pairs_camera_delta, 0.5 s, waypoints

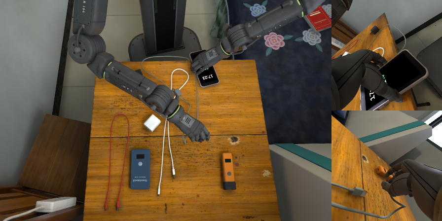R 112 91 867, 26 63 73, 81 27 -52, 4, tips 16 44 100, 17 74 105, 3 47 105, -9 36 47, -18 35 42. L 151 -185 1003, -2 28 96, 96 -25 9, 74, tips 13 5 105, 18 -81 105, 4 -82 105, -10 -82 102, -23 -75 92. Base. Camera 1551, 0 -34 -94

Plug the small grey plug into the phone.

R: position x=+7 y=+27 z=+8 rotation rx=-4.2 ry=-1.6 rz=-1.2 grip=-4 thumb thumb_x=-4 thumb_y=+4 thumb_z=-2 index index_x=+0 index_y=+0 index_z=+0 middle middle_x=+1 middle_y=-6 middle_z=-3 ring ring_x=+0 ring_y=+0 ring_z=+0 little little_x=+0 little_y=+0 little_z=+0 | L: position x=+0 y=+0 z=+0 rotation rx=+0.1 ry=+0.2 rz=-0.2 grip=-15 thumb thumb_x=+0 thumb_y=-21 thumb_z=+2 index index_x=+0 index_y=+13 index_z=+1 middle middle_x=+0 middle_y=+7 middle_z=+0 ring ring_x=+0 ring_y=+2 ring_z=+0 little little_x=+0 little_y=+1 little_z=+0 | base forward=+0 left=+0 turn_left=+0.0
